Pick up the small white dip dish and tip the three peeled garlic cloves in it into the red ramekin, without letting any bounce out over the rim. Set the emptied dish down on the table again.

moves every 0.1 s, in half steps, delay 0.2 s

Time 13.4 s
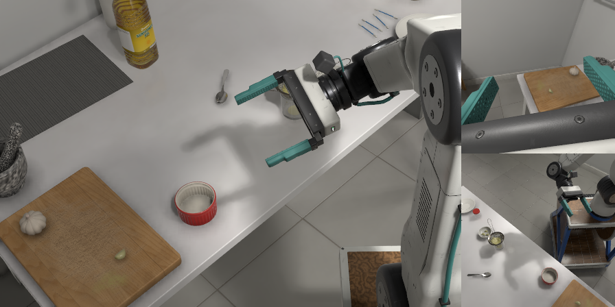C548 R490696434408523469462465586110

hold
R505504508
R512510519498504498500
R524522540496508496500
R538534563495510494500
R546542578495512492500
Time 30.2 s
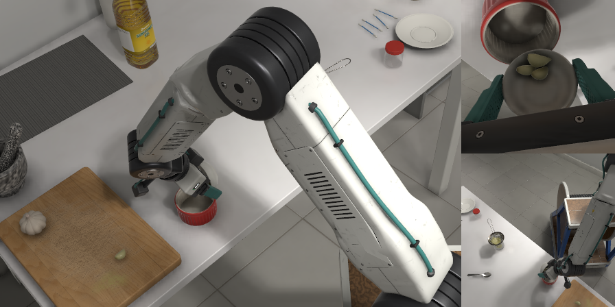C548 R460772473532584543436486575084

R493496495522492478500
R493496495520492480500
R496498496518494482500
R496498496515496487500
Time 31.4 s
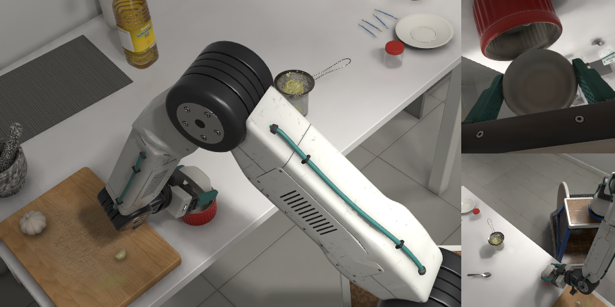C548 R457771472548559565426486566084

R489498535457524550500
R486498538459524554500
R486500542461524558500
R486504542464524560500
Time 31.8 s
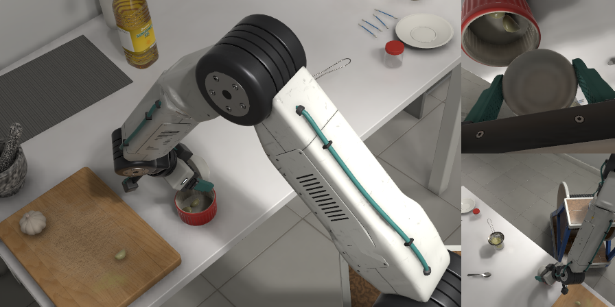C548 R456771478534585539441487580084

R484506540468524559500
R484506538471524559500
R484508540476522561500
R484510540478522560500
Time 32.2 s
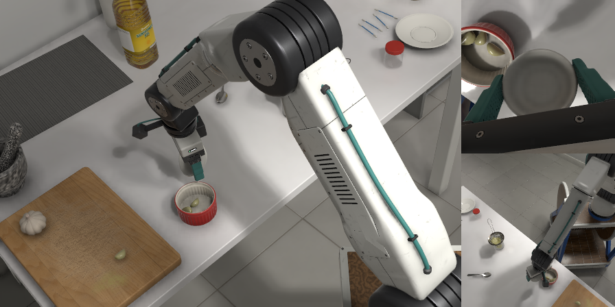C548 R453772487496599510464489592084

R485514536479522558500
R485514534483520558500
R487522533487520555500
R487534535491520551500
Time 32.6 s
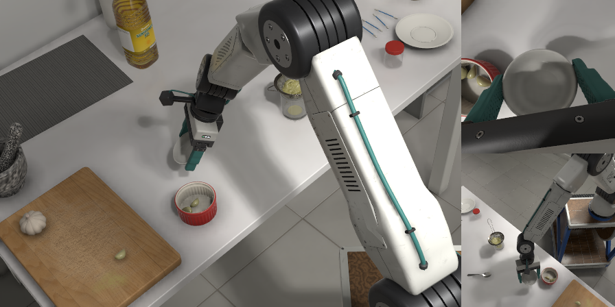C548 R449774496454589498484494599084

R491538529494514541500
R496536518497510526500
R497532508497506514500
R498528500
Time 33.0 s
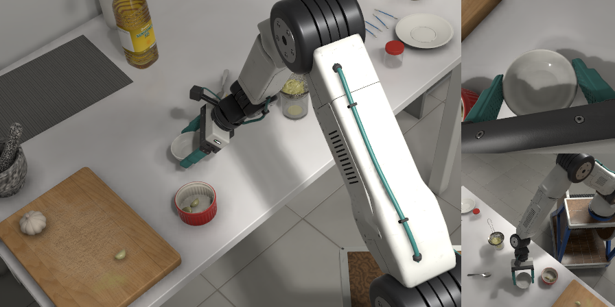C548 R447780503425566500499499600084

R500520498
R500510498
R500504498
hold
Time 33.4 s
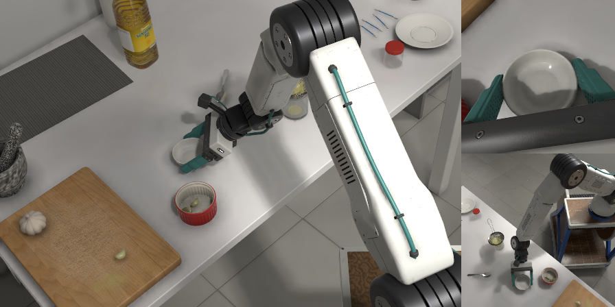C548 R446786504421561502502500600084

hold
hold
R500502500500500500526
hold
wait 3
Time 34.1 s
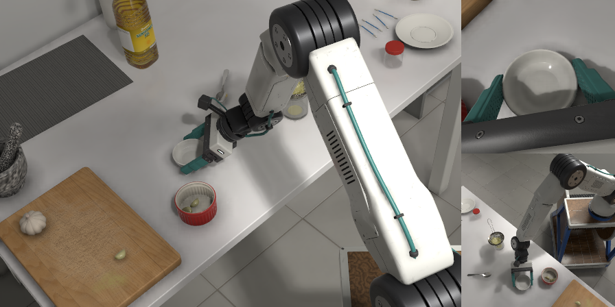C548 R446787504421561502502499600084

hold
hold
R504492500
R510480499
R524462500
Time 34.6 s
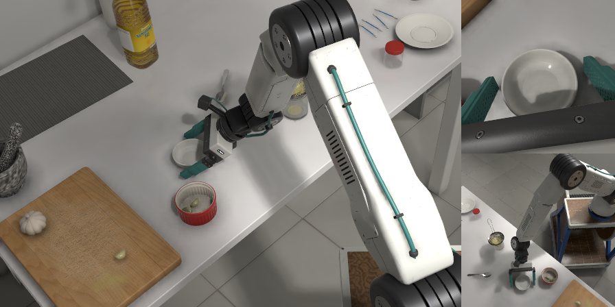C548 R446787504421561502502500600110

R536446501
R544440498
R546442498
R538452498
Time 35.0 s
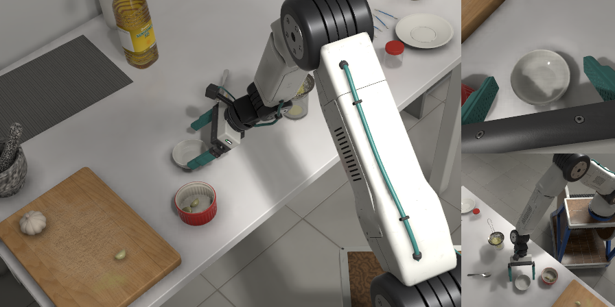C548 R452778504421561502502500600110

R524470500
R512486499
R504494500
hold
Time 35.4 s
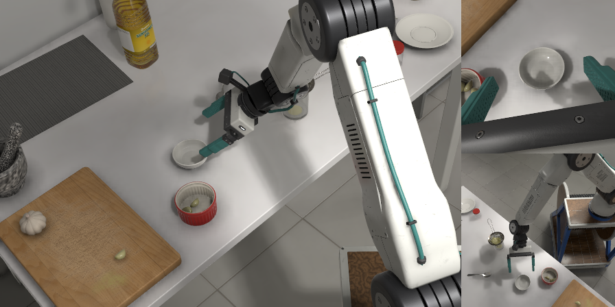C548 R460769504421561502502499600110

hold
hold
hold
hold
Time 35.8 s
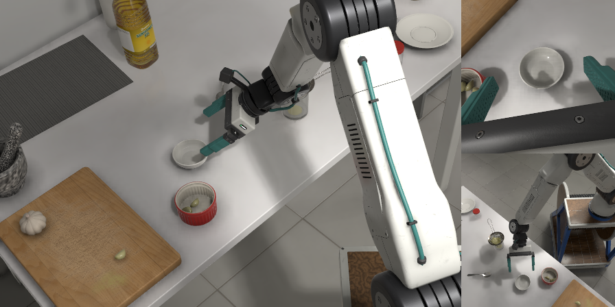C548 R460768504421561502502500600110

hold
hold
hold
hold
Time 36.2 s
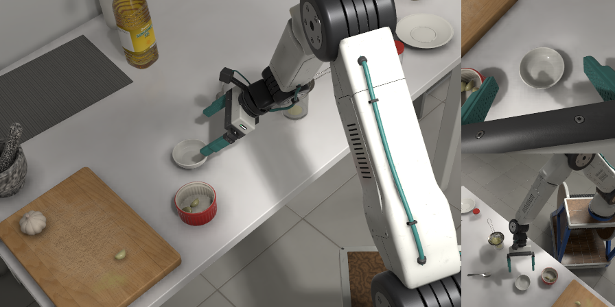C548 R460768504421561502502500600110

done
